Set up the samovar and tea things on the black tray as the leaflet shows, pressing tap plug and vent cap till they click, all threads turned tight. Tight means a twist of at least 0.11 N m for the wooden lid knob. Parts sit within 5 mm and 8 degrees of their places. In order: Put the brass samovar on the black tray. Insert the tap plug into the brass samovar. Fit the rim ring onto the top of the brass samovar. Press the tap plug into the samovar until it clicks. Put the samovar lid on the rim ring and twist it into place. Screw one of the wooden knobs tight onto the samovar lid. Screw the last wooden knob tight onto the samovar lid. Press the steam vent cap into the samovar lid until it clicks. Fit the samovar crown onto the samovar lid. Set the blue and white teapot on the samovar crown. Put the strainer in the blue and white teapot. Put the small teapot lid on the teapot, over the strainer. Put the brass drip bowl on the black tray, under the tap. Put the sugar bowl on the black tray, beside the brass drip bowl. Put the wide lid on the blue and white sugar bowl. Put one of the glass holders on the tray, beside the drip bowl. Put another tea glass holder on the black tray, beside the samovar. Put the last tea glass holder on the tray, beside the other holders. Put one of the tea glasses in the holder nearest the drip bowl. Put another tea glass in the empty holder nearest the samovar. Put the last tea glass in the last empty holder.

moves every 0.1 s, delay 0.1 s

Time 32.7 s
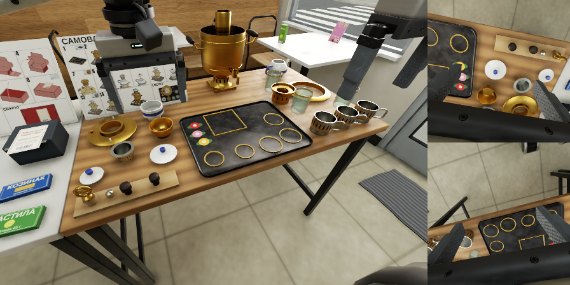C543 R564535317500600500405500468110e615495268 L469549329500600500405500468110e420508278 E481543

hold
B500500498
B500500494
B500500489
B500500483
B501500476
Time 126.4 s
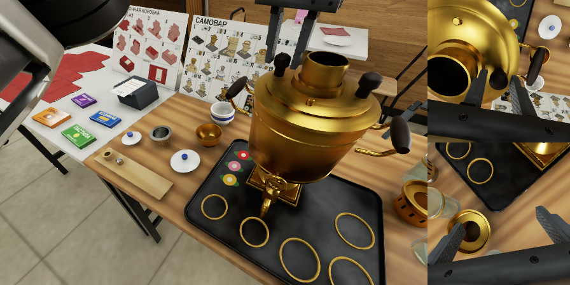C546 R607575312456587476450499587110e626534254 L530534330500600500413500549035e470500294 E500546

L500501500500439500500
L500500500500439500500
L500500500500439500500
L501500500500439500500
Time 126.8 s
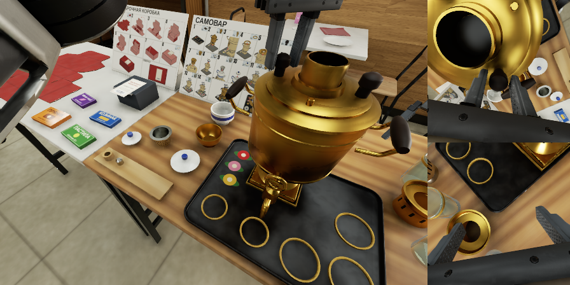C546 R607575312456587476450499587110e626534254 L529534330500600500406500466035e470500294 E500546

L500500500500439500500
L500500500500439500500
L500500500500439500500
L500500500500439500500
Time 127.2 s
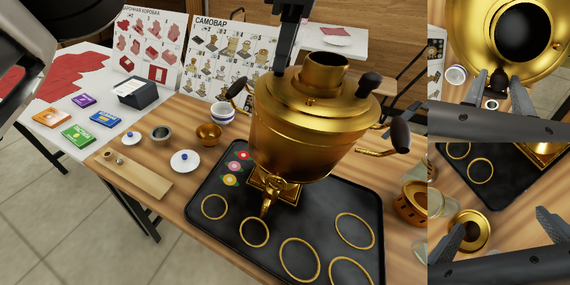C546 R607575312456587476450500587110e626534254 L529534330500600500468500405035e471499293 E500546

L500500500500439500500
L500500500500440500500
L500500500500439501500
L500500500500439500500
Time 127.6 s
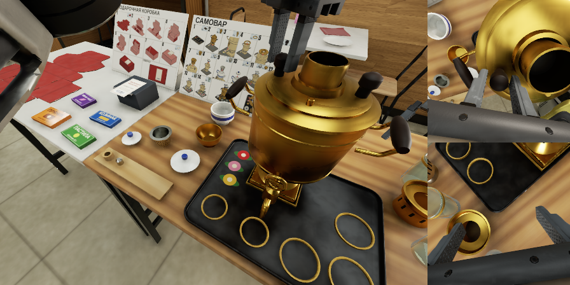C546 R607575312456587476450500587110e626534254 L529534330500600500553500415035e471498292 E500546

L500500500501439500500
L500500500500439500500e500493496
L500500500500441500481
L500500500500459500500
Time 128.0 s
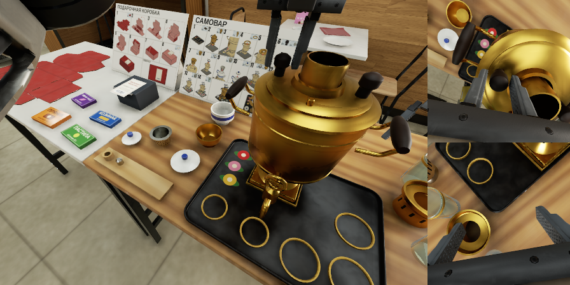C546 R607575312456587476450500587110e626534254 L530535330500600500599500489035e471496291 E500546

L500500499500483500500
hold
L500500500500502500500
L500500500500520500500
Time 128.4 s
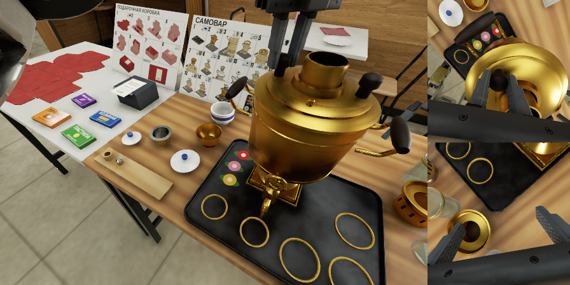C546 R607575312456587476450499587110e626534254 L530534330500600500597500525025e471494291 E500546

L500500500500544500500
L500501500500558500500
L500501500500560500500
L500501500500561500500
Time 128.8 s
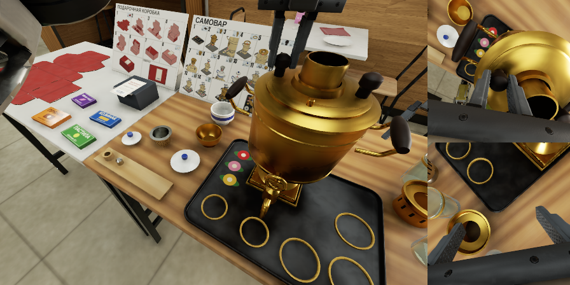C546 R607575312456587476450500587110e626534254 L530534330500600500596500473025e471496291 E500546

L499501500500561500500
L499501500500561500500
L499501500500561500500
L500501501500561500500
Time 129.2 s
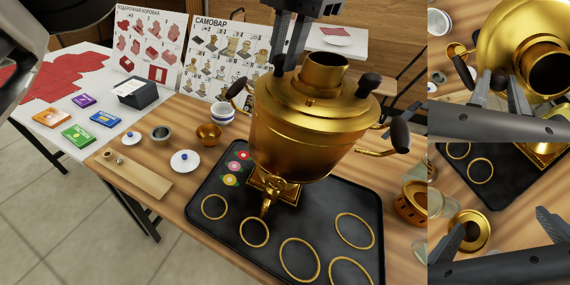C546 R607575312456587476450499587110e626534254 L530535330500600500539500408025e470497292 E500546

L500501501500561500500
L500501500500561500500
L500501500500561500500
L500501500500561500500
